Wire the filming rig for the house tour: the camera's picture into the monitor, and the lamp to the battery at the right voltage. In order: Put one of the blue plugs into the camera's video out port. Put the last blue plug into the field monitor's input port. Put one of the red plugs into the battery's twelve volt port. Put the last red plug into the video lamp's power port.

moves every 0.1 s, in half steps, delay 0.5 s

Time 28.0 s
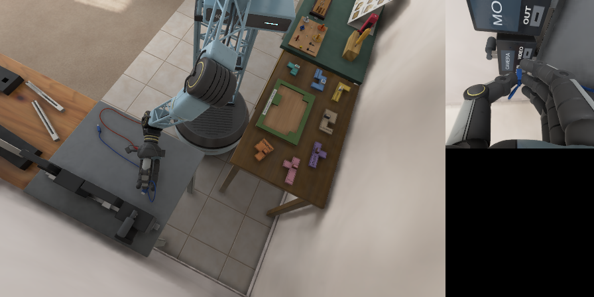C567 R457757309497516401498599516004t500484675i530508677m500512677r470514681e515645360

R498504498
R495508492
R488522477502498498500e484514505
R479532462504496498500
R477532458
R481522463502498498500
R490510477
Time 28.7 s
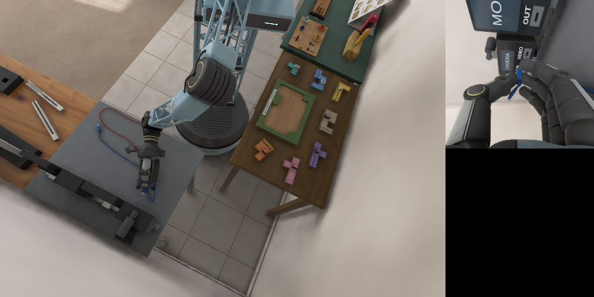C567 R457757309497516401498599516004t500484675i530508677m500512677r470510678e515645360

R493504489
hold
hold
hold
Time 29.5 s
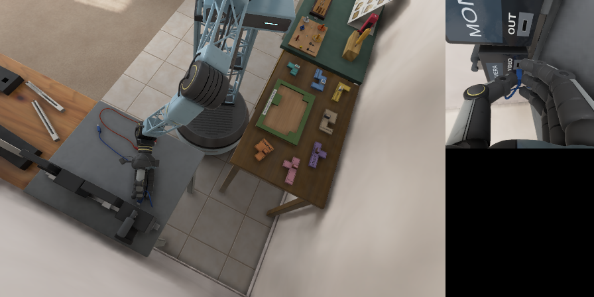C567 R452764300499518402499598518004t500484675i530509677m500512677r470510678e510651362

R495500488
R495500490
R495500492
R495498492
R497500492
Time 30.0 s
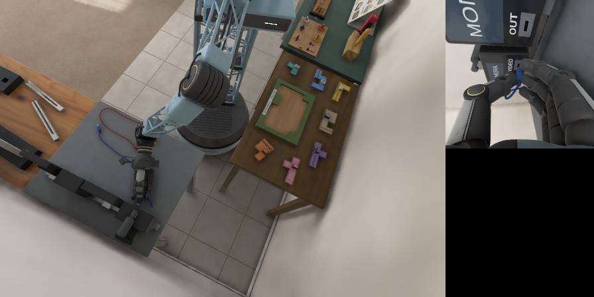C567 R451764299498518402498598518004t500484675i530509677m500512677r470510678e511651362

R500500500
hold
hold
hold
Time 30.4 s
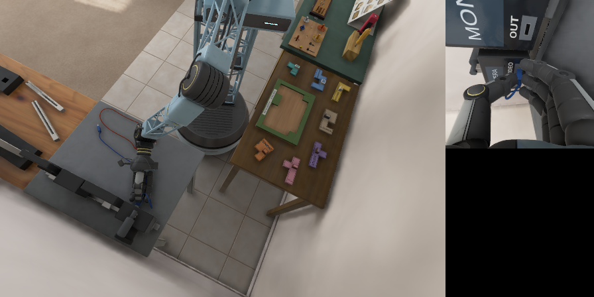C567 R450764297498519402498598519004t500485675i530509677m500512677r470510678e511651362

R500500500
hold
hold
R498500498
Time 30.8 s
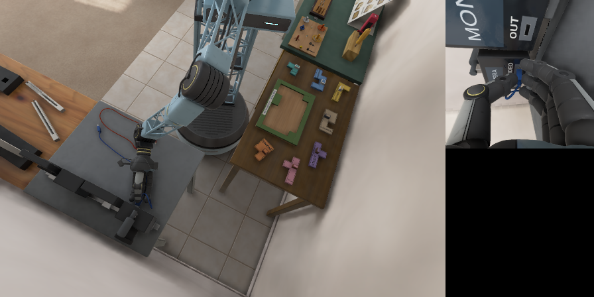C567 R450764297498519402498598519004t500485674i530509677m500512677r470510678e511651362

R498500494
R497500490
R495500486
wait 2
R498498494
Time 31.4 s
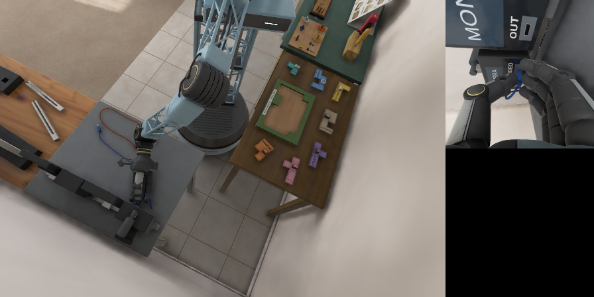C567 R450764297498519402498598519004t500485674i530509677m500512677r470510678e511651362

R500498498
R504500504
R505498510
R505500510
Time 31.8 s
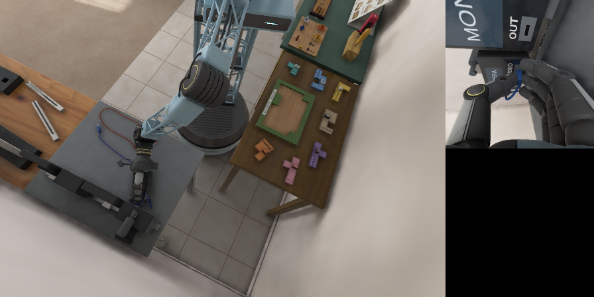C567 R450764297498519402498598519004t500485674i530509677m500512677r470510678e510651362

hold
R502500502
hold
hold
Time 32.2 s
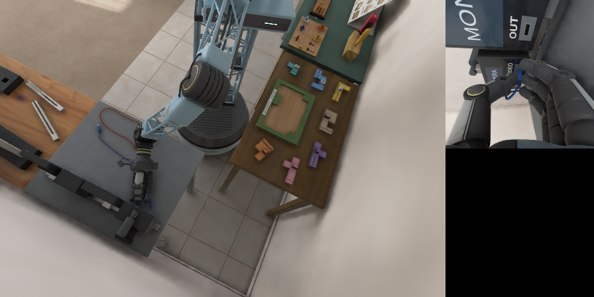C567 R450764297498519402498598519004t500485674i530509677m500512677r470510678e511651362

hold
hold
R498500496
R497500492502502500500
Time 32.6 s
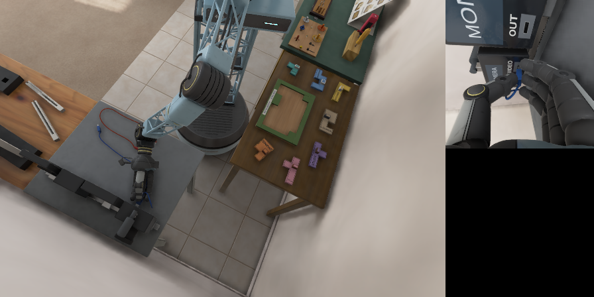C567 R451764298498519402498598519004t500485674i530509677m500512677r470510678e511651361

R497500490
R497498490502504500500
R497498492502504498500
R502500502500500500500
hold
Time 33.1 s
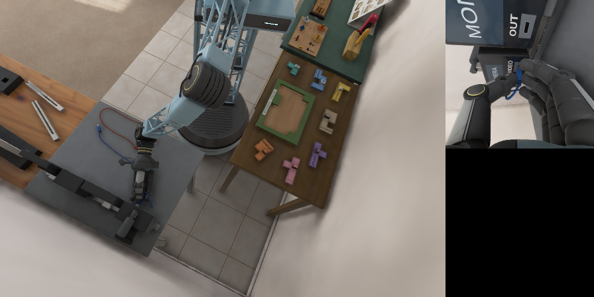C567 R451764298498519402498598519004t500485674i530509677m500512677r470510678e511651361

R500502502
hold
hold
hold
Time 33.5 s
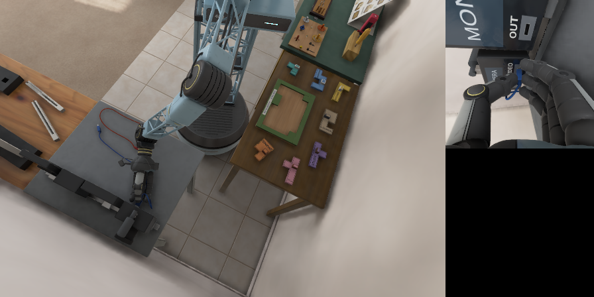C567 R450764297496520402499598520004t500485674i530509677m500512677r470510678e512650361

R498498498
R496498496
R495498492
R495500488
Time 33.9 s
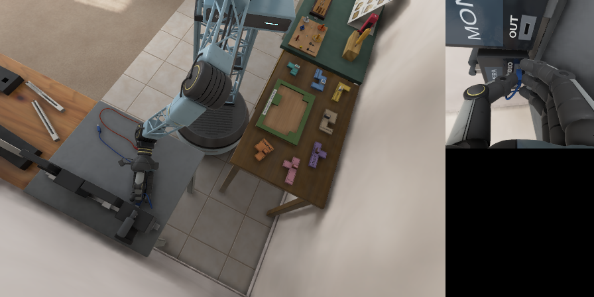C567 R451764297497520402498598520004t500485674i530509677m500512677r470510678e512650361

R495500488500502500500
hold
hold
R495500486500502500500
R493500481500506500500
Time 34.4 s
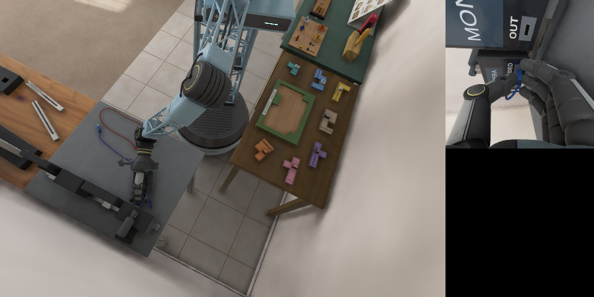C567 R450764297497520402498598520004t500485674i530509677m500512677r470510678e512650361

R493502479500508500500
R493500481500508500500
R493500479500508500500
R492500477500508500500
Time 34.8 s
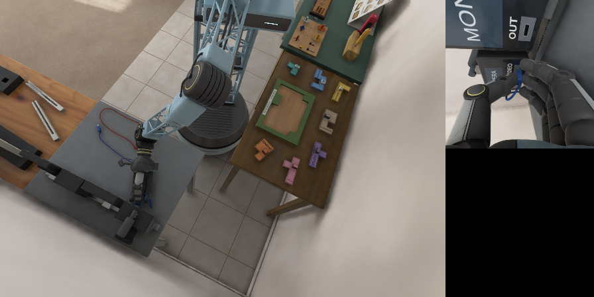C567 R450764297496520402498598520004t500485674i530509677m500512677r470510678e512650361

hold
hold
R495500488
R498498496
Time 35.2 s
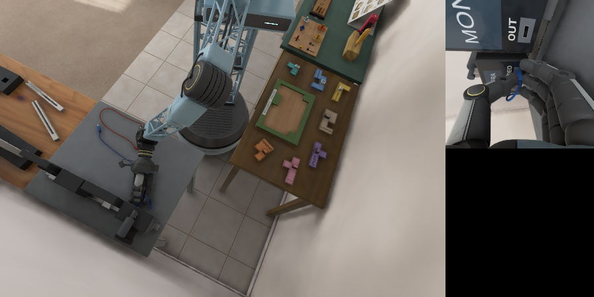C567 R450764295493520402499598520003t500486674i530509677m500513677r470510678e512650361

R502498502
R504498506
R502500506
R502500506
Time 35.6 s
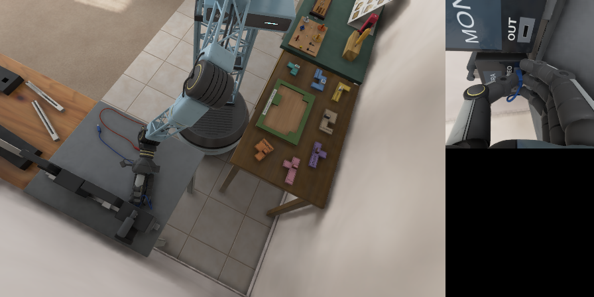C567 R450764295490520403500598520003t500487673i530509677m500513677r470510678e513649361

hold
hold
Rt500487499m500507499r500508500
Rt500490497
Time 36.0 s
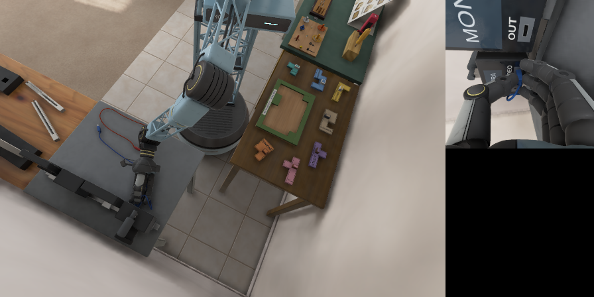C567 R450764295490520403500598520004t500486674i530509677m500513678r470510678e514649361

Rt500491496
Rt500487499m500508500r500506500
Rt500491502m500509501r500503500
Rt500494503m500510502r500504500
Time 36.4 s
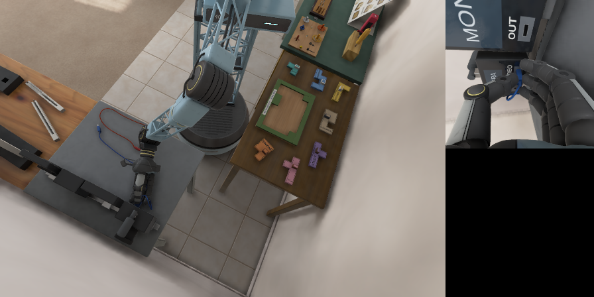C567 R450764295490520403500598520004t500486674i530509677m500513678r470510678e514649361

Rm500510503r500503501
Rt500500501m500508503
Rm500505503r500501501
Rm500501502r500499501
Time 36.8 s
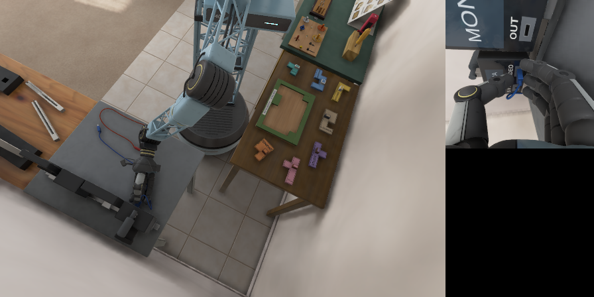C567 R450764296489520403500598520017t500477671i530509677m500517676r470517678e514648360

Rm500497500r500498500
hold
Rm500496497r500500499
R500504504r500501499
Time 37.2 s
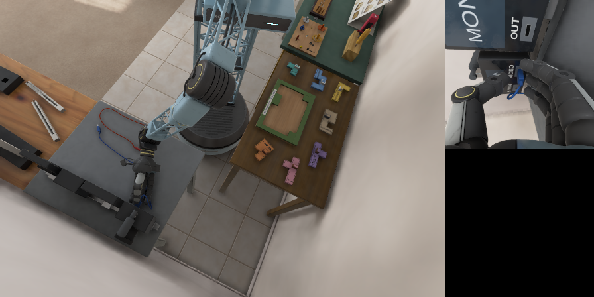C567 R450763295489520403500598521030t500469674i530509677m500523679r470520678e514648360

R499504508r500503499
R496504522m500501498r500505499
R489502541m500502499r500507500
R478498559498498502500m500504500r500509502e476506506
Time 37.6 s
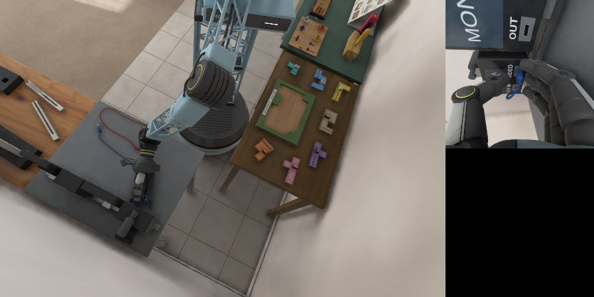C567 R450764296489521403500598521027t500469674i530509677m500520679r470518678e514648360

R465492568
R464480564501500508500m500500501r500499502
R474466550505500514500t500500501r500495501
R490468525505500514500t500499501m500498501r500495500
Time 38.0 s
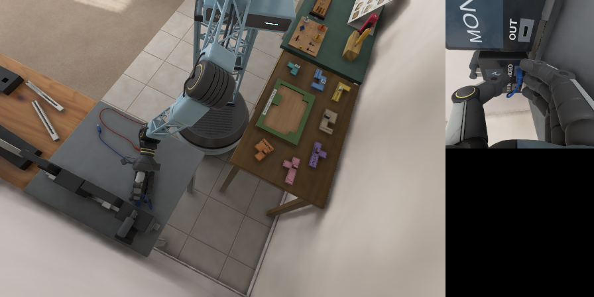C567 R450764298489520403500598521024t500469674i530509677m500517676r470516676e514648360

Rt500499502m500499501r500498499
Rt500499501
Rt500499501
hold
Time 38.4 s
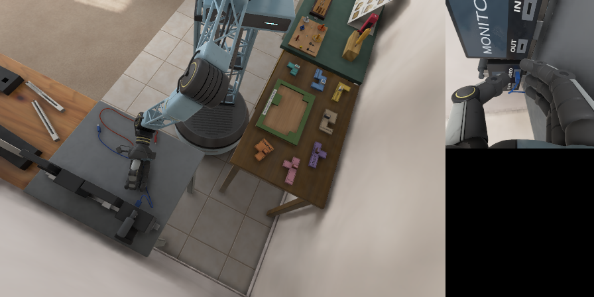C567 R443761310489521403497598521027t500469674i530509677m500520677r470522679e510648361

R500496502
R500490504502500504500
R500478506505500510500
R501462512511500519500e559484488
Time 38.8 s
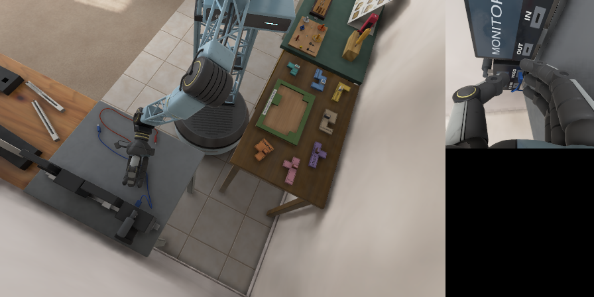C567 R443758312488522403492597523027t500468675i530509677m500519678r470518678e512645360

R501448514512500525500e589490486
R501442516514500529500e609496487
R501446514512500527500e601504493
R499460510509500521500e580510498
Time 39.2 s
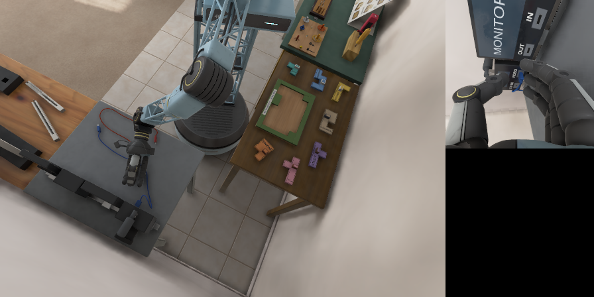C567 R443757313488522403492597523028t500468676i530509677m500519678r470519678e512645360

R502476506505502514500e552516502
R500490502
hold
hold
